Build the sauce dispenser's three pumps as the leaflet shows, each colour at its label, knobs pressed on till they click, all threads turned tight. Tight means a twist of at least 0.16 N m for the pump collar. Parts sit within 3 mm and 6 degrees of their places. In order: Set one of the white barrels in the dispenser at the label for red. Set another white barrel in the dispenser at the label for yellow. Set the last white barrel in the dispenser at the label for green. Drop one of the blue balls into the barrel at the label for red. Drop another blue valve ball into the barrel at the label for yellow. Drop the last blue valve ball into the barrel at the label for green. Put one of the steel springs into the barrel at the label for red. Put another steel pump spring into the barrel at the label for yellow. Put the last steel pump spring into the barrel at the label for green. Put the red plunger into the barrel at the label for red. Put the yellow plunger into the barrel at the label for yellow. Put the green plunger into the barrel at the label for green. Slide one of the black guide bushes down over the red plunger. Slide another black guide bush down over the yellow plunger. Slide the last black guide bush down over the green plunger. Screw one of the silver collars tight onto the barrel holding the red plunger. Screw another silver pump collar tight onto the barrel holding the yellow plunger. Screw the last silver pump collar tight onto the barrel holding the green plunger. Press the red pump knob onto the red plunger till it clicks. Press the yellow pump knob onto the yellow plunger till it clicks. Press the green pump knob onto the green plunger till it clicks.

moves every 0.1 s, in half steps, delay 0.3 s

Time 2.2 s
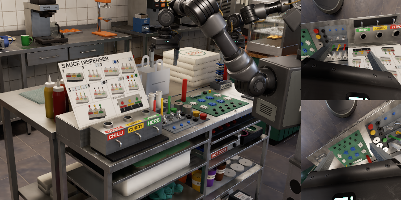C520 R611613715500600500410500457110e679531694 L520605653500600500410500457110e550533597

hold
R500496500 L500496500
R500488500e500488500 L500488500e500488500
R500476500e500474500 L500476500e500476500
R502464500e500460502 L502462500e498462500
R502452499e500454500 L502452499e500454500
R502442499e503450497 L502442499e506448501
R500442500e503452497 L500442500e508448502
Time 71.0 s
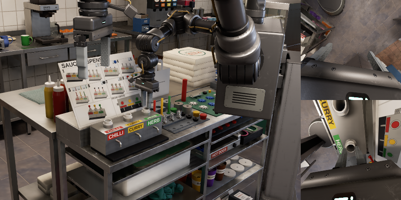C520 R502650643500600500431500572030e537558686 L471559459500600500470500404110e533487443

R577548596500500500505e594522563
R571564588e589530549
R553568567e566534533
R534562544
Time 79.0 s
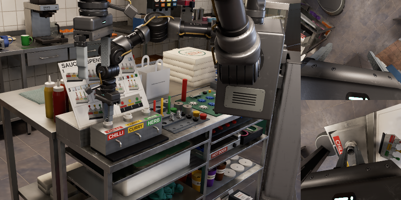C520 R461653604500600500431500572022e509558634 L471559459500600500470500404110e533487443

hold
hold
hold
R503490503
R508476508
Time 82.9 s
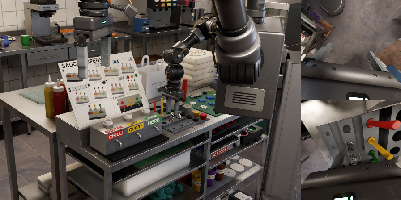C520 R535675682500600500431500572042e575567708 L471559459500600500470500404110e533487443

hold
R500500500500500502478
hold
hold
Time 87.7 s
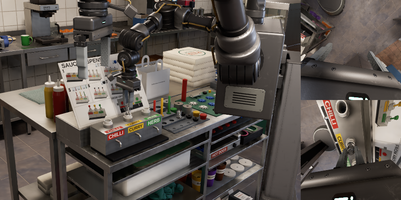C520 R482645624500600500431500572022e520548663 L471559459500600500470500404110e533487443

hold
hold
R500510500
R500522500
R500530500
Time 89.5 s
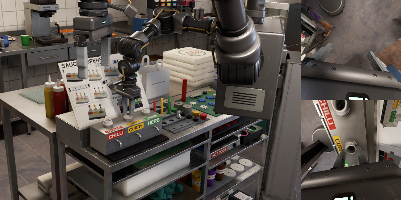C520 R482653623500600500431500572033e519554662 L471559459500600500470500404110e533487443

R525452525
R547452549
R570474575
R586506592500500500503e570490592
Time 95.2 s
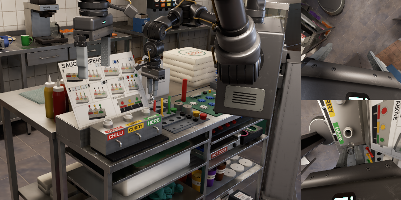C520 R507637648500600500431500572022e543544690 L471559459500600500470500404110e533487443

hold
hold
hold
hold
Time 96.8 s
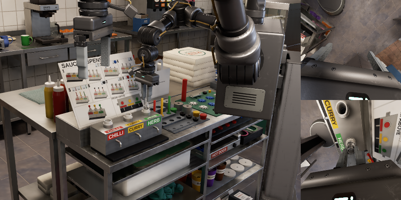C520 R501644643499600500431500572022e537548685 L471559459500600500470500404110e533487443

hold
hold
R500510500
R500522500
R502530500
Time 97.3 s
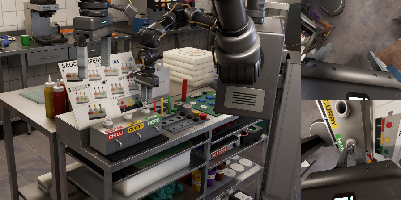C520 R501646643499600500431500572022e536549685 L471559459500600500470500404110e533487443

R502530500
R500524500
R500516500
R500508500
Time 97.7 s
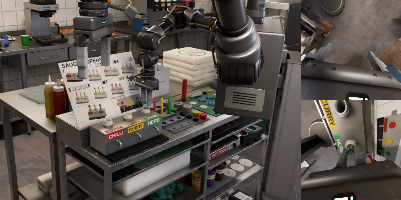C520 R501650643499600500431500572022e536552685 L471559459500600500470500404110e533487443

hold
hold
hold
R500500500500500500511
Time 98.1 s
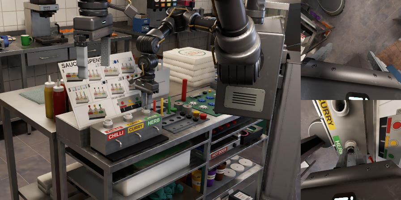C520 R501653643499600500431500572022e535555684 L471559459500600500470500404110e533487443

hold
hold
hold
R501492502
R502480509500502500500
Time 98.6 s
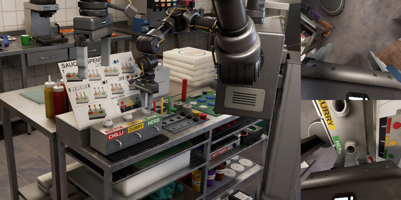C520 R501653643499600500431500572033e535555684 L471559459500600500470500404110e533487443

R509476531500504500500
R517486562500508500500e542484537
R524498595500512500497
R528506616500514500500
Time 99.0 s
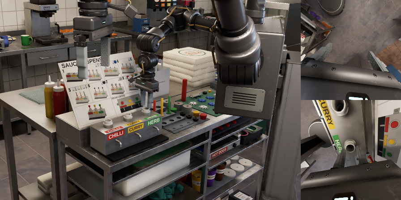C520 R501651644499600500431500573033e536554685 L471559459500600500470500404110e533487443

R532514628500514500500
R532522628500514498500
R527522612500512498500
R521516582500510500500
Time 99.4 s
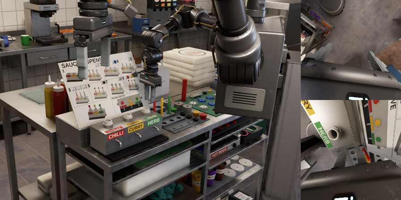C520 R506650662499600500437500578030e547552694 L471559459500600500471500404110e533487443

R513510553502506500500
R508506533502504500500e516496508
R502502517
hold
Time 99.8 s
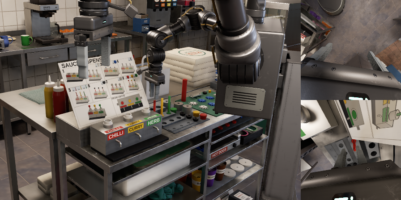C520 R511654682500600499444501583030e560555702 L471559460500600500470500404110e533487443

hold
R500500500
hold
hold
R502516500
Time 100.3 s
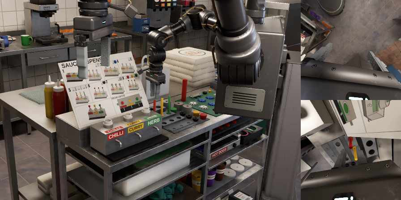C520 R512655686500600500444500583030e562554703 L471559459500600500470500404110e533487443

R502532500
R502542500
R500538500
R500532500
R500524498
hold
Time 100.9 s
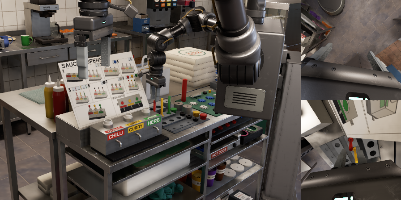C520 R512659686500600500444500583030e561557703 L471559459500600500470500404110e533487443

R500504500
hold
R500500500500500500477
hold
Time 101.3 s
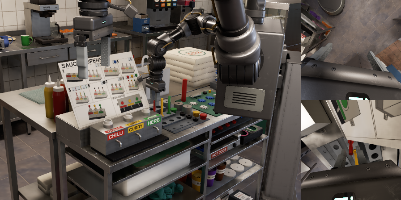C520 R512665686500600500444500583030e560560702 L471559459500600500470500404110e533487443

hold
hold
hold
hold
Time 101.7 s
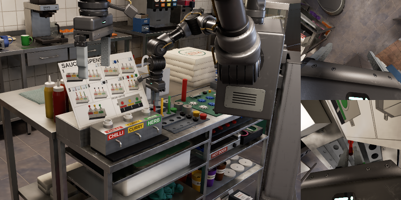C520 R512665686500600500444500583011e560560702 L471559459500600500470500404110e533487443

R500500500500500500496
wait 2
R500482500
R500460500
R500422500
R501394496
R492372483e509426496
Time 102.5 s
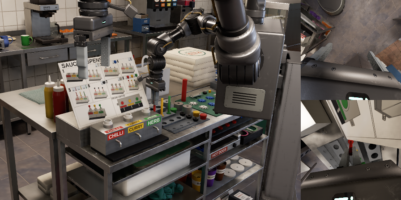C520 R512663686500600500444500583011e560560703 L471559459500600500470500404110e533487443

R480374464
R458392436
R444420410
R431452390e413454437
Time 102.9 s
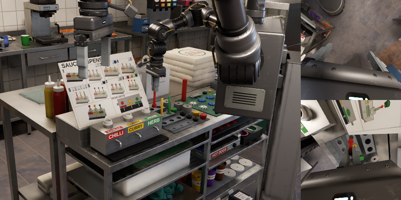C520 R511642684499600500444499583011e563550704 L471559460500600500470500404110e533487443

R426472382e404456422
R425486380e404470416
R426488378e407486411
R427488379e414494408
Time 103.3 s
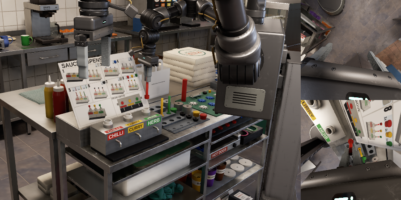C520 R500628666500600500444500583011e552539695 L471559459500600500471500404110e533487443

R426486378e418492399
R426486378
R424484376
R426486378
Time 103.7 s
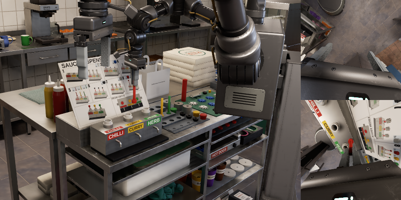C520 R485625642500600500444500583011e534535678 L471559459500600500470500404110e533487443

R430488385
R445492408
R458492430
R473494458
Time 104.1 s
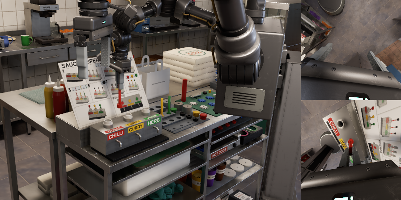C520 R471623619500600500444500583011e520534655 L471559459500600500470500404110e533487443

R484496475
R492498492
hold
hold
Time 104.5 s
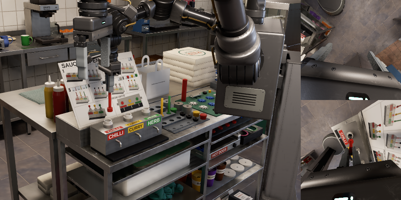C520 R463621606500600500444500583011e513535638 L471559459500600500470500404110e533487443

hold
hold
hold
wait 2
R498514500
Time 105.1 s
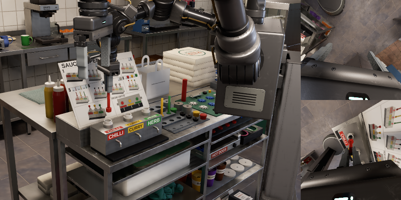C520 R462621605500600500444500583011e513536636 L471559459500600500470500404110e533487443

R497530497
R497544497
R498546500
R500546500
R500540500
R500530500
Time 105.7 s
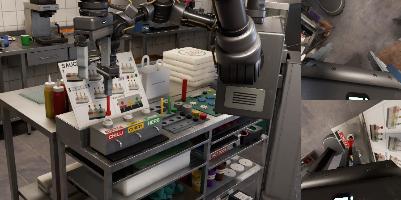C520 R462626605500600500444500583011e512539636 L471559459500600500470500404110e533487443

R502518500
R502516500
hold
hold
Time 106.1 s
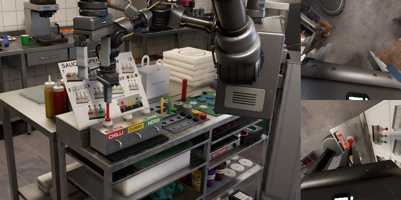C520 R461633605500600500444500583011e511544636 L471559459500600500470500404110e533487443

hold
hold
R502520500
R502530500500500500500
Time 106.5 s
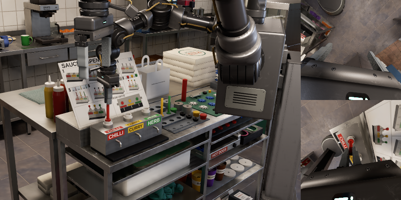C520 R461634604499600500444500583011e511544636 L471559459500600500470500404110e533487443

R500540500
R500540502
R500540500
R500534500
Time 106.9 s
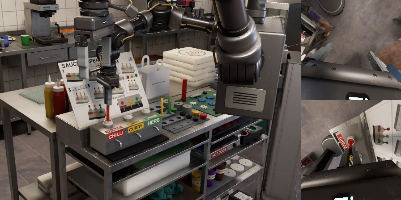C520 R462636604499600500444499583011e511545636 L471559459500600500470500404110e533487443

R500528500
R500522500
R500520500
hold
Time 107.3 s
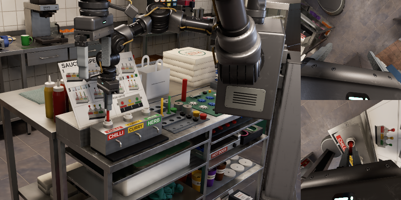C520 R461641604499600500444499583011e510549635 L471559459500600500470500404110e533487443

hold
R500510502
R500502502498500500517
R500500500
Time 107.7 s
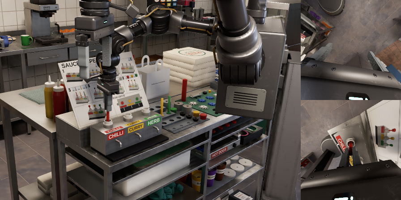C520 R461642604499600500444499583011e510550635 L472559459500600500470500404110e533487443

hold
R502498500
R502494500
R502478500
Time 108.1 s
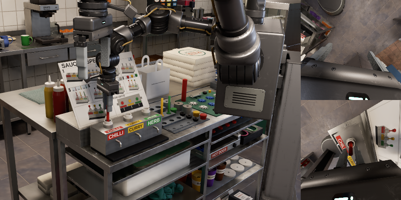C520 R461642604500600500444500583027e510550636 L471559459500600500470500404110e533487443

R501458502
R509430515
R519414530
R542438562500496500500
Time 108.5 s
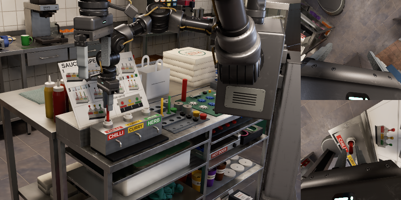C520 R462639604499600500444500583028e510549636 L471559459500600500471500404110e533487443

R561482592500494498500
R576520616500494498500e550492622
R582536626500494500500
R584544626500494500500
